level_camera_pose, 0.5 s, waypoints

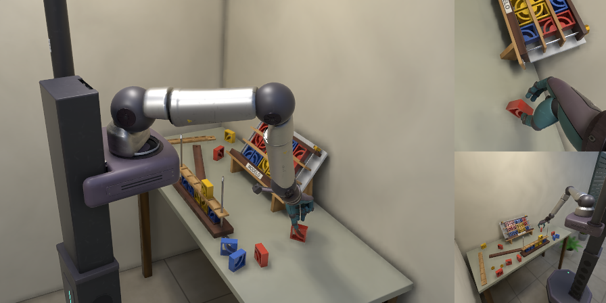R 268 891 1262, 22 97 -6, 40 -3 92, 34, tips 15 22 124, 24 72 125, 6 71 125, -10 40 66, -21 39 59. Base. Camera 960, 2 45 89, 100 -4 0
R567723565522597494540497592034t500500500i500500500m500500500r500500500l500500500 B500500500

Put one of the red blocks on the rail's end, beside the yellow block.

R567727565522597494540497592018t500508500i500491500m500491500r500500501
